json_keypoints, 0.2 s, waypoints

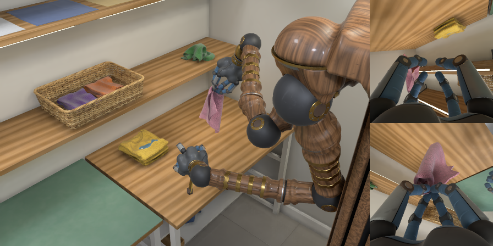R 680 -191 439, 52 7 -85, 11 98 14, 3, tips 0 -17 177, 11 -2 177, 1 5 179, -10 1 177. L 618 74 247, 76 -52 -40, 32 82 -47, 38, tips 0 29 179, 28 0 179, 0 -29 179, -29 0 179. Base. Camera -220 915 1196, 59 -59 -55, -72 -70 -3
{"right": {"points": [617.3, -198.8, 541.4, 678.4, -202.3, 437.5, 680.8, -179.5, 440.8], "thumb": [0.0, -17.3, 176.8], "index": [11.3, -1.9, 176.8], "middle": [1.4, 5.4, 178.8], "ring": [-10.5, 1.5, 177.4]}, "left": {"points": [527.2, 136.6, 294.8, 627.5, 98.3, 233.9, 609.0, 50.6, 261.0], "thumb": [0.0, 28.7, 179.1], "index": [28.5, -0.1, 179.3], "middle": [-0.3, -28.8, 179.0], "ring": [-28.6, 0.2, 178.7]}, "base": [0.0, 0.0, 0.000]}

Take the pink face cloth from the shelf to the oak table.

{"right": {"points": [623.6, -185.9, 538.7, 684.7, -186.9, 434.9, 686.9, -166.7, 438.1], "thumb": [0.0, 9.2, 158.8], "index": [-28.0, 0.4, 144.7], "middle": [0.0, -36.5, 139.6], "ring": [30.2, -0.4, 143.2]}, "left": {"points": [525.7, 111.0, 290.3, 630.4, 73.5, 236.7, 613.2, 27.1, 266.9], "thumb": [0.0, 28.8, 179.1], "index": [28.6, -0.1, 179.3], "middle": [-0.3, -28.9, 178.9], "ring": [-28.7, 0.2, 178.6]}, "base": [-0.3, 0.0, 0.000]}
